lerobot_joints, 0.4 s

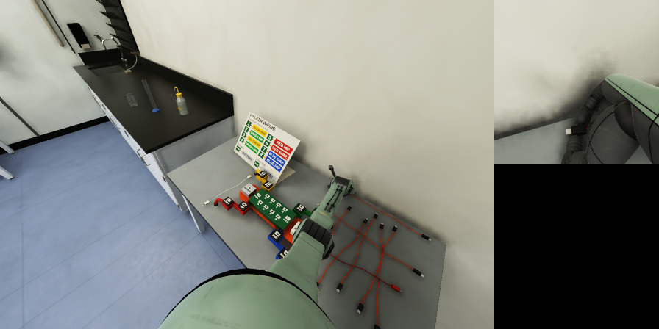R joints 40 45 42 -10 -43 58, 724 -524 -2, 49 8 -87, 11 -99 -2, 11, tips 22 35 129, 23 77 130, 8 53 89, -13 49 80. Torso joints 587. Base. Head 0 44. Camera 112 0 772, 72 0 -69, 0 -100 0
{"j1.pos": 40.1, "j2.pos": 45.2, "j3.pos": 42.3, "j4.pos": -9.7, "j5.pos": -43.3, "j6.pos": 58.5, "grip.pos": 10, "thumb_x.pos": 22.5, "thumb_y.pos": 34.8, "thumb_z.pos": 128.8, "index_x.pos": 23.4, "index_y.pos": 77.4, "index_z.pos": 130.3, "middle_x.pos": 8.1, "middle_y.pos": 52.5, "middle_z.pos": 88.9, "ring_x.pos": -13.2, "ring_y.pos": 48.6, "ring_z.pos": 79.8, "t1.pos": 587.4, "forward.pos": 0.0, "left.pos": 0.0, "turn_left.pos": 0.0, "pan.pos": 0.0, "tilt.pos": 44.0}

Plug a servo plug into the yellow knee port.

{"j1.pos": 40.4, "j2.pos": 44.6, "j3.pos": 43.1, "j4.pos": -9.3, "j5.pos": -43.5, "j6.pos": 58.0, "grip.pos": 11, "thumb_x.pos": 22.4, "thumb_y.pos": 34.4, "thumb_z.pos": 129.1, "index_x.pos": 23.2, "index_y.pos": 78.6, "index_z.pos": 130.7, "middle_x.pos": 8.1, "middle_y.pos": 52.6, "middle_z.pos": 89.7, "ring_x.pos": -13.2, "ring_y.pos": 48.5, "ring_z.pos": 79.2, "t1.pos": 587.4, "forward.pos": 0.0, "left.pos": 0.0, "turn_left.pos": 0.0, "pan.pos": 0.0, "tilt.pos": 44.0}
